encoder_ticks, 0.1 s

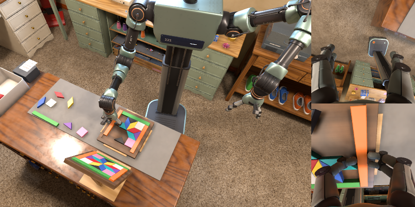R joints 9 14 87 14 -96 105, 467 -327 933, 0 0 -100, -27 -96 0, 22, tips 0 -22 130, 12 17 131, -12 17 131. L joints -23 136 122 -61 47 -60, 411 362 1226, 0 0 -100, 0 -100 0, 126, tips 0 75 145, 12 -74 147, -12 -74 147. Torso joints 916. Base. Camera 1004 -24 2084, -54 -5 -84, -18 98 6
2152,2208,3036,2206,953,3241,22,0,-22,130,12,17,131,-12,17,131,1786,3597,3436,1355,2581,1367,126,0,75,145,12,-74,147,-12,-74,147,916,0,0,2048

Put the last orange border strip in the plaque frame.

2151,2211,3053,2209,939,3245,43,0,-34,131,12,31,131,-12,31,131,1787,3595,3437,1353,2583,1368,126,0,75,145,12,-74,147,-12,-74,147,916,0,0,2048
